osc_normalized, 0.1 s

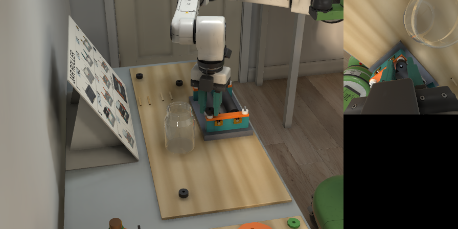R 703 168 97, 0 0 -100, 90 -44 0, 29. Base. Camera 884 1283 796, -6 -84 -54, -100 8 -3

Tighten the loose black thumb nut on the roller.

[0.001, 0.000, -0.003, 0.001, 0.001, 0.008, 0.71, 0.000, 0.000, 0.000]
